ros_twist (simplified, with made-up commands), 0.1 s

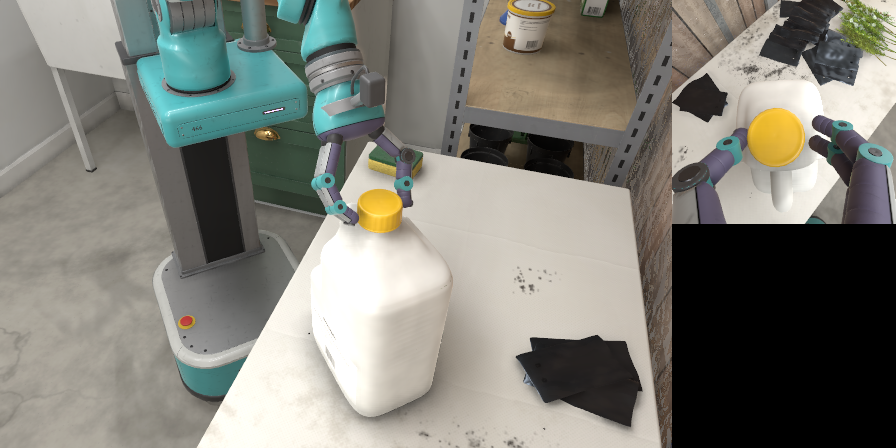R 718 36 267, 64 -1 -77, -1 -100 0, 50, tips 0 -36 122, 10 30 123, -10 27 122. Camera 1078 -180 606, -68 33 -66, 43 90 0

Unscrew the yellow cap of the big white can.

twist: {linear: {x: -0.001, y: 0.002, z: 0.000}, angular: {x: 0.00, y: 0.00, z: 0.00}}
gripper: {position: 0.070}
thumb: {thumb_x: 0.000, thumb_y: -0.009, thumb_z: 0.000}
index: {index_x: 0.000, index_y: 0.000, index_z: 0.000}
middle: {middle_x: 0.000, middle_y: 0.000, middle_z: 0.000}
